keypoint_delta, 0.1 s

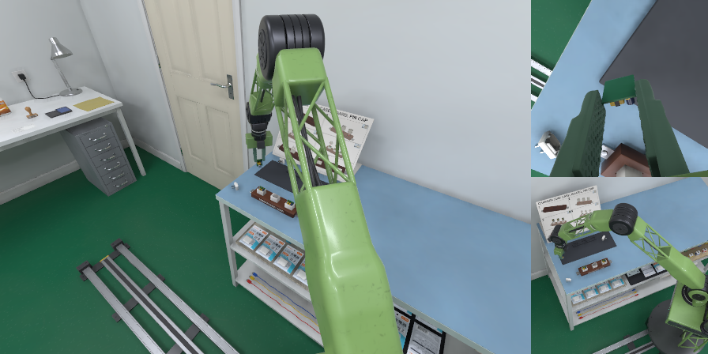R -28 655 932, 0 100 1, 97 0 23, 27. Head -9 39. Camera 1525, 0 63 78, 100 0 0

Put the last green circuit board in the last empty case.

R521488445503500509494500488
